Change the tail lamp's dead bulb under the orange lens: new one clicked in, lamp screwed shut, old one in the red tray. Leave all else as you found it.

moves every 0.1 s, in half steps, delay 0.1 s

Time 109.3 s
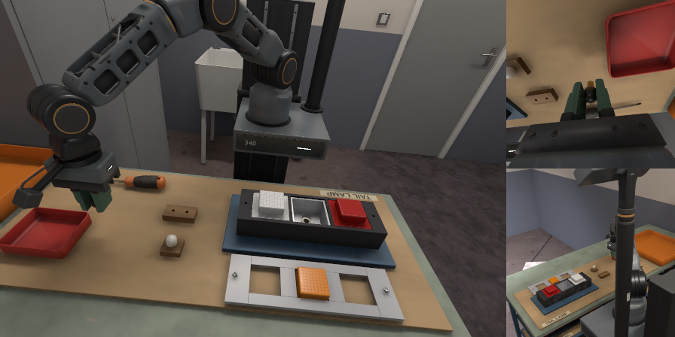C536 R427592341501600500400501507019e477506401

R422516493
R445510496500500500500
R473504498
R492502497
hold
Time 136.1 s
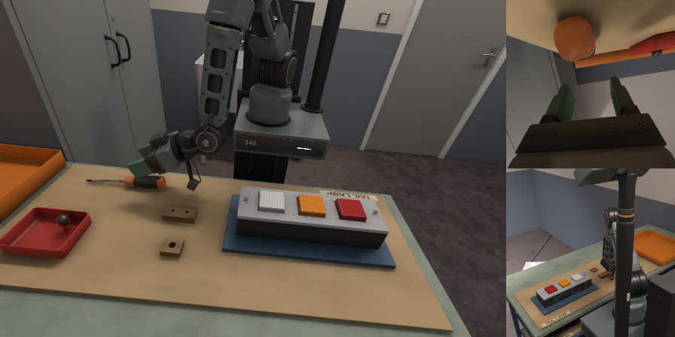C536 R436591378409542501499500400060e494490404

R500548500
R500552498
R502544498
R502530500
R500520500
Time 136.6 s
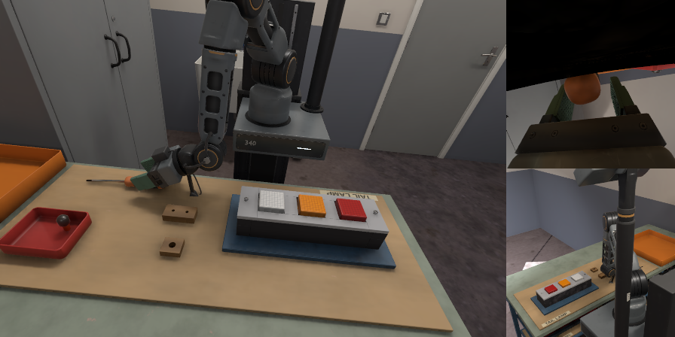C536 R436602378409542501499500400060e491498398

R500514500
R500514500
R500508500
hold
hold
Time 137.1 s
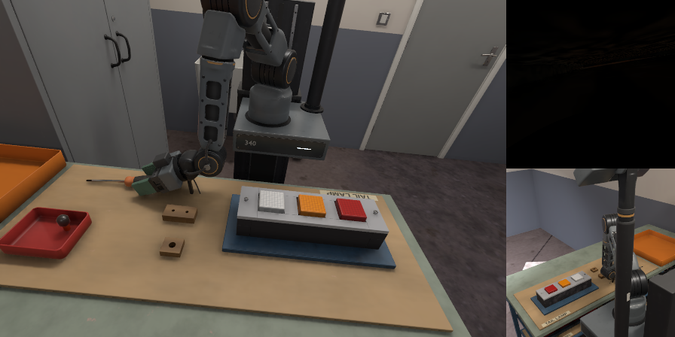C536 R436605378409542501499500400060e490502395

R500500500500502500460
R500500500500502500460
R500500500500500500460
hold
hold
R500500500500500500460
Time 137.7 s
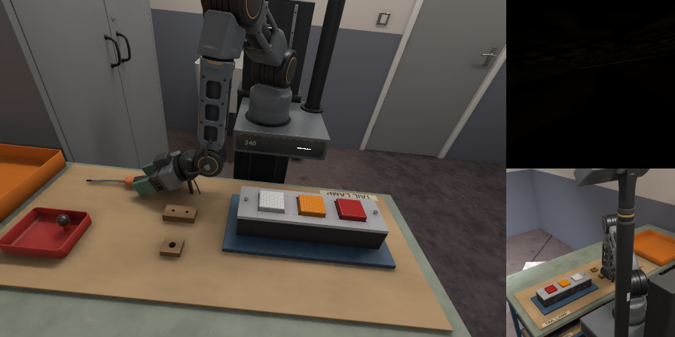C536 R436605378409542501499500400053e490502395

R500500500500500500460
R500500500500500500465
hold
hold
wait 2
R500476500
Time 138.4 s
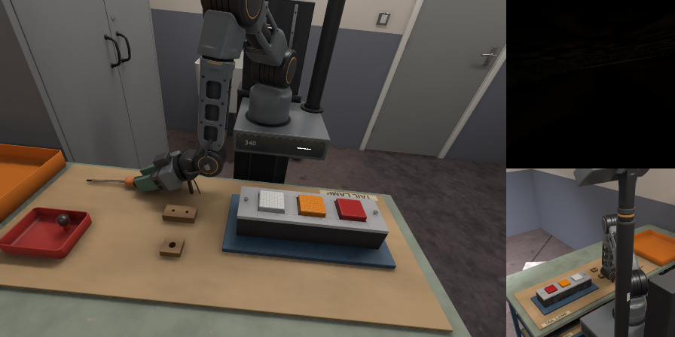C536 R436605378409542501499500400033e490502395

R502448498500500498500
R513426494499500492500
R527414488499496482500
R534410485502488471500
R534410485503482463500
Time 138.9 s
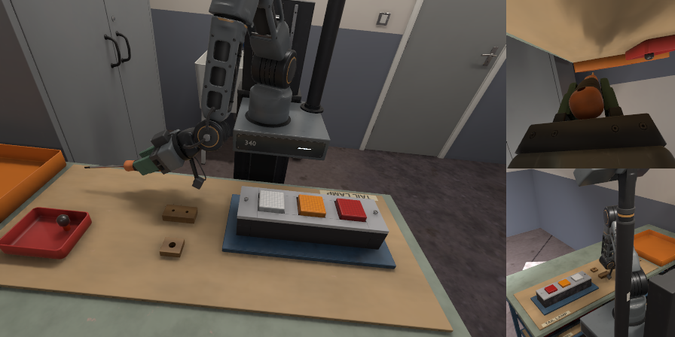C536 R440588376414551499501500400032e496488406

R534418483502480459500
R532426483504482459500
R530434486507484461500
R530438484506484459500
R530444486507484461500
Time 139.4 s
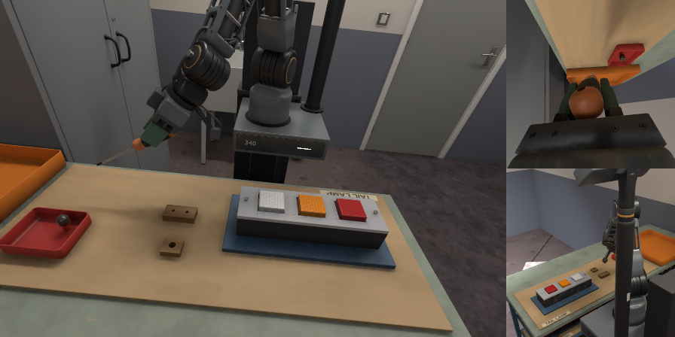C536 R449568372440580489518500402033e508472431

R532446485510484458500
R542444484515482447500
R552444483520480439500
R562454479523476436500
R569464476527472434500
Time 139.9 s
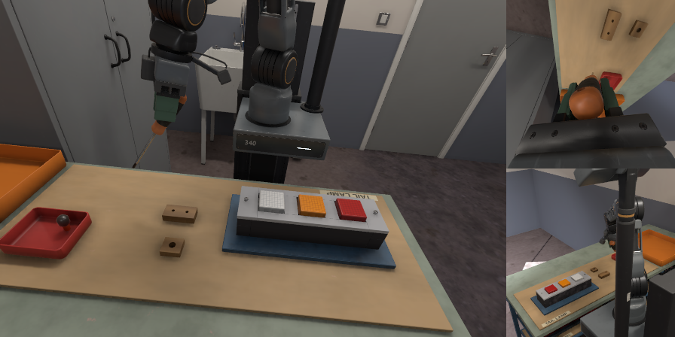C536 R461552368485599494535500406033e510470437

R579478473531466435500
R587488470532462443500
R590496465525456464500
R593500461514452484500
R593502459505448495500
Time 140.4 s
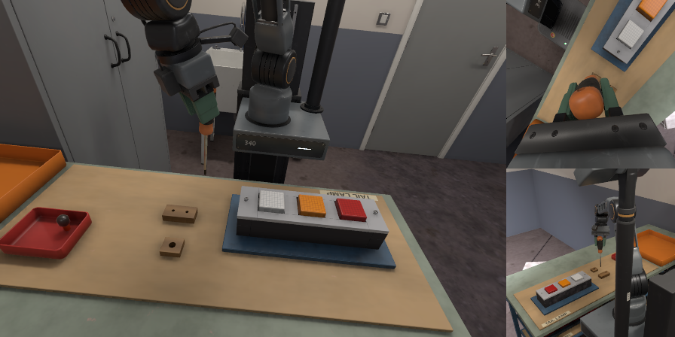C536 R484548360527594523566499425033e504475423

R591502459502446498500
R572514466500452498500
R551524475500460498500
R527518488500476500500
R509506495500492500500
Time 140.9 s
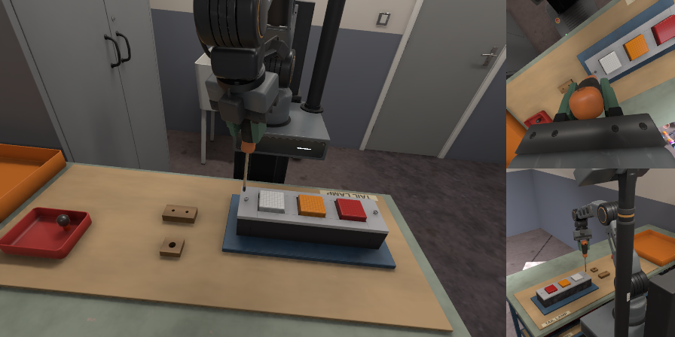C536 R503551351516593534592499460033e511479414

R500500500
hold
hold
R500506500
R502512498
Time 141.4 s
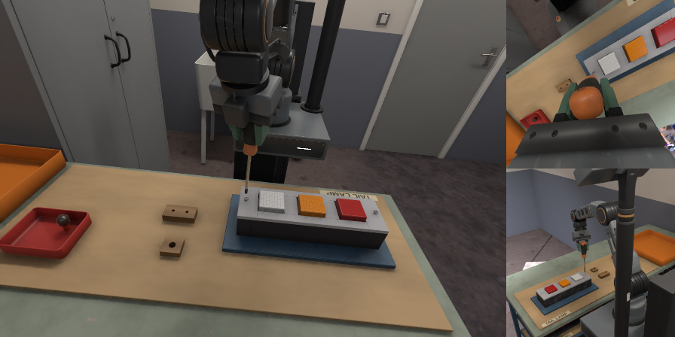C536 R504551351515593534592499461033e511479413

R502514498
R500510500
R500510500
R500510500500502500500
R498508498502522500500
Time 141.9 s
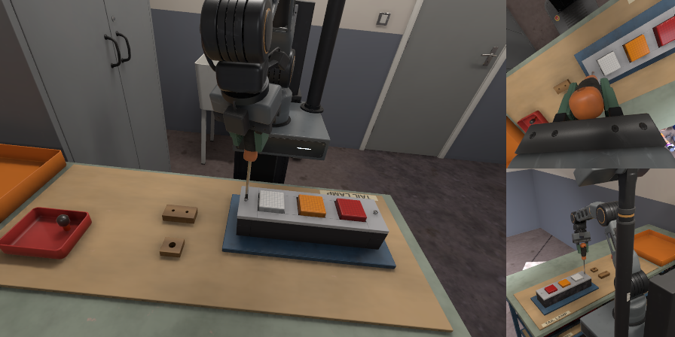C536 R504554350516593533592498461033e511480412

R496506499502548500500
R496506501502576500500
R497506505500598500500
R497508506500610500500
R499508506500610500500
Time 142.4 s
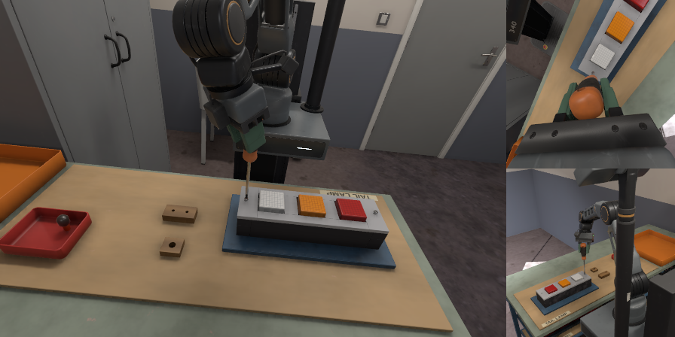C536 R503554351534592518551498414032e509478415

R501506506502608502500
R503506504502608502500
R503506504502610500500
R503506506500610500500
R505506503500610500500
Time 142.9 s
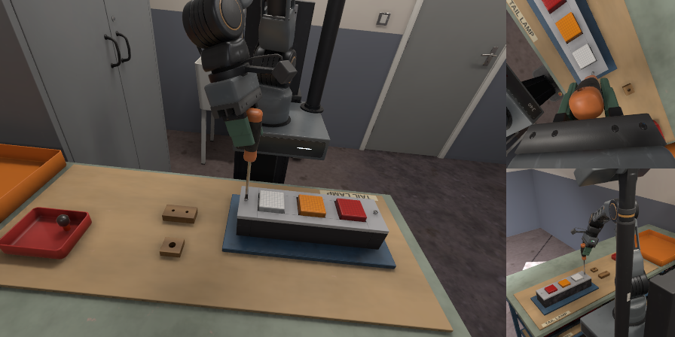C536 R503555352533592480452498412032e512471431

R504506501502608500500
R504506499502598500500
R504506499500586498500
R504504499500578498500
R504504499500576498500
